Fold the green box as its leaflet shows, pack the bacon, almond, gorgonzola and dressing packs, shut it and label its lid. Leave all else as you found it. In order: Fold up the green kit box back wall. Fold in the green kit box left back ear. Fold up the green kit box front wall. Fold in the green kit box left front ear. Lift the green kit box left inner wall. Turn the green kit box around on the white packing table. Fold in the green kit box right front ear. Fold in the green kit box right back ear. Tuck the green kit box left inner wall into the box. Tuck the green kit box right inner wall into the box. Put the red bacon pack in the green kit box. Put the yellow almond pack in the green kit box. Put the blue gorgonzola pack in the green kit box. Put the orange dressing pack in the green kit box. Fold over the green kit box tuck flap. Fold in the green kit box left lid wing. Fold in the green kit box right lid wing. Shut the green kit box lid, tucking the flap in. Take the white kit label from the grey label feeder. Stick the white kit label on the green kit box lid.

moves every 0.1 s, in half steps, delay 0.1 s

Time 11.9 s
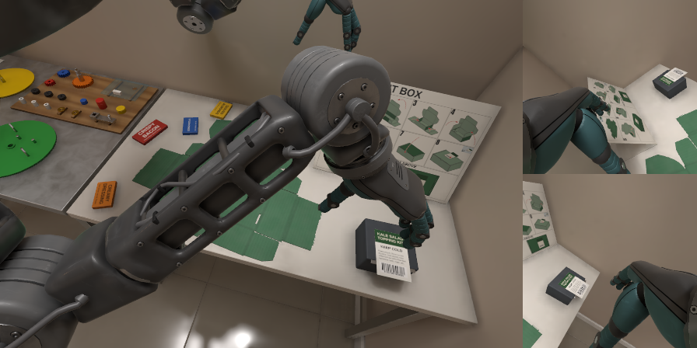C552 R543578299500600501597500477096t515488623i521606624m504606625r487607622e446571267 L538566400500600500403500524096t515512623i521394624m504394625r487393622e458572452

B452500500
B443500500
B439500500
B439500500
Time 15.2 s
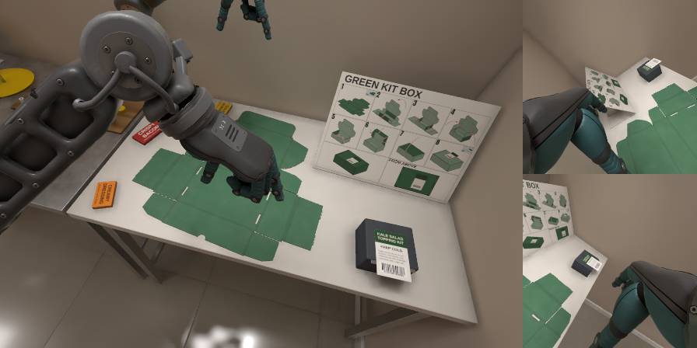C552 R498578310500600501597500477072t515488623i516605624m506544576r490539571e402571277 L493567411500600500403500524072t515512623i515395624m506457575r490460566e414572463

Rm500500499
R493516501502490496500t500511501i500489501 L496520507499490502500t500489501i500516500
R478546500504474493500t500512501 L490556520498474504500i500517498
R463570497505462489500t500513501i500487500 L484584528498460504500t500487501i500515495
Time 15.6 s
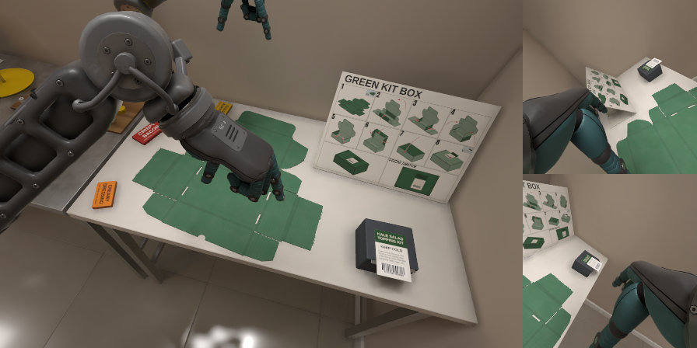C552 R498579310501600501598499479068t515490624i516603625m506544574r490540566e400572277 L493568411499600500402500522067t515510624i515399625m506457575r490460566e413573463

R460576500506458487500t500510496i499487489 L482594531498456504500t500490496i501513483
R464574500507458486500t500511490i500486484 L484592532498456504500t500488490i500506491
R464574500507458486500t501513483i501490484 L484592532497456505500t501487483i500503492
R462574499506458487500t501511495i500498503m500500499 L485592530497454505500t501490491i500501499
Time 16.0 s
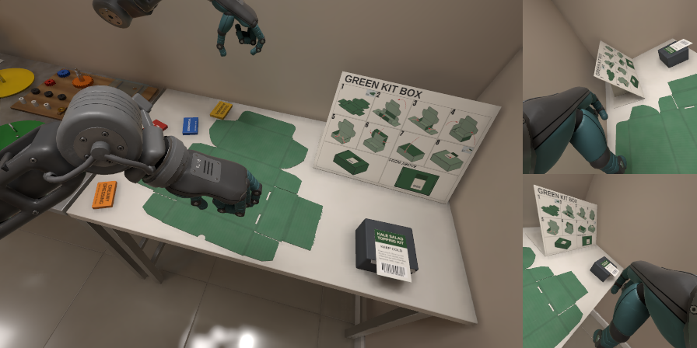C552 R491593310509599506599491507041t515507621i515582616m506544574r490540566e384575268 L490586417497600498400496492039t515493621i516420611m506457575r490460566e398576461

R462574499506456487500t499501496i500499497m500500501 L485594530497454505500t500493502i502510494m500500498r500500498
R464574500507456486500t499501499i500497498m500499500 L484592532500456504500t499501500i500502497m500500499r501500500
R465576498507458486500t500507495i502490492m500500498r500500498 L484592532500456504500t499500498i500501500
R465574498507458486500t500501498i500501500m500500499r501500500 L484592532498456504500t500501493i499496501m500500501r500500501
